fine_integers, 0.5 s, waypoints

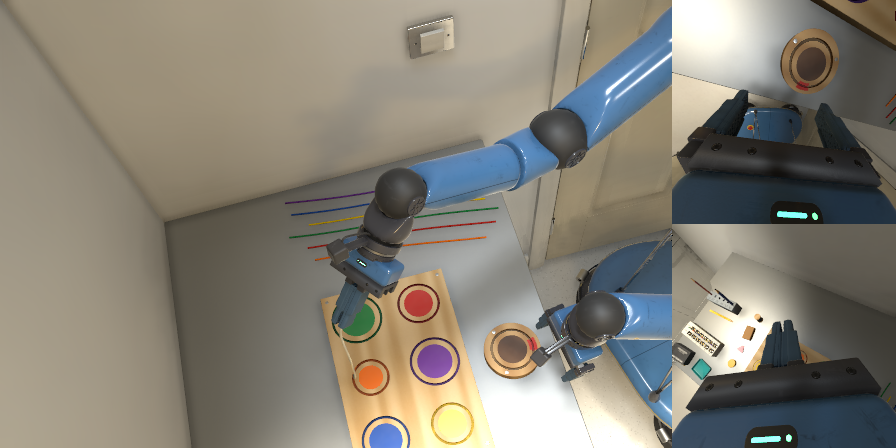R 860 -62 1202, 66 33 -67, 45 -90 0, 3. L 525 53 901, 15 -16 -98, -6 -99 15, 94. Camera 894 424 2384, -7 -48 -88, -90 40 -15
86026,-6177,120231,-26415,-6199,-11685,303,52495,5303,90090,29726,-733,2301,9400

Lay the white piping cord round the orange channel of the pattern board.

86646,-7439,119763,-26416,-6190,-11691,382,52488,5295,90097,29726,-734,2305,9400
